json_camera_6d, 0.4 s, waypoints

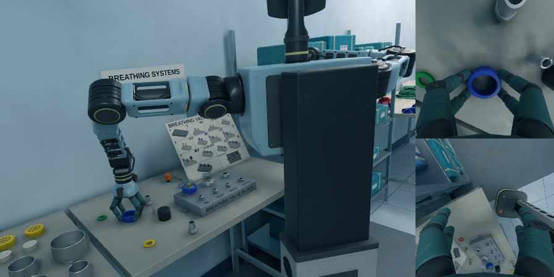R 443 -125 1233, 9 96 25, 27 22 -94, 112, tips 19 -66 131, 19 66 131, -19 66 131, -19 -66 131. L -283 278 1052, 8 96 25, 98 -3 -21, 42, tips 19 29 131, 19 -30 131, -19 -30 131, -19 28 131. Base. Camera 525, -9 -96 -25
{"right": {"position": [0.443, -0.125, 1.233], "rotation": [0.958, -0.153, 0.241, 0.271, 0.220, -0.937], "gripper": 0.112, "thumb": [0.019, -0.066, 0.131], "index": [0.019, 0.066, 0.131], "middle": [-0.019, 0.066, 0.131], "ring": [-0.019, -0.066, 0.131]}, "left": {"position": [-0.283, 0.278, 1.052], "rotation": [0.193, -0.262, 0.946, 0.978, -0.032, -0.208], "gripper": 0.042, "thumb": [0.019, 0.029, 0.131], "index": [0.019, -0.030, 0.131], "middle": [-0.019, -0.030, 0.131], "ring": [-0.019, 0.028, 0.131]}, "base": [0.000, 0.000, 0.000]}

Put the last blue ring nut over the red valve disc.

{"right": {"position": [0.443, -0.125, 1.233], "rotation": [0.958, -0.153, 0.241, 0.271, 0.221, -0.937], "gripper": 0.112, "thumb": [0.019, -0.066, 0.131], "index": [0.019, 0.066, 0.131], "middle": [-0.019, 0.066, 0.131], "ring": [-0.019, -0.066, 0.131]}, "left": {"position": [-0.283, 0.264, 1.050], "rotation": [0.172, -0.260, 0.950, 0.981, -0.039, -0.188], "gripper": 0.027, "thumb": [0.019, 0.023, 0.130], "index": [0.019, -0.019, 0.129], "middle": [-0.019, -0.019, 0.129], "ring": [-0.019, 0.018, 0.129]}, "base": [0.000, 0.000, 0.000]}
